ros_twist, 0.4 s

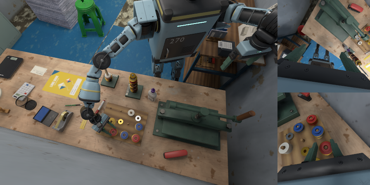R 505 -570 71, 49 51 -70, 73 -69 1, 41. L 426 61 496, 0 0 -100, 0 -100 0, 110. Base. Camera 694 -418 985, -42 7 -91, 20 98 -1

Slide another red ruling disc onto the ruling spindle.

right_twist: {linear: {x: 0.003, y: 0.000, z: -0.064}, angular: {x: 0.00, y: 0.00, z: 0.00}}
right_gripper: {position: 0.041}
left_twist: {linear: {x: 0.000, y: 0.000, z: 0.000}, angular: {x: 0.00, y: 0.00, z: 0.00}}
left_gripper: {position: 0.110}
cmd_vel: {linear: {x: 0.000, y: 0.000}, angular: {z: 0.000}}
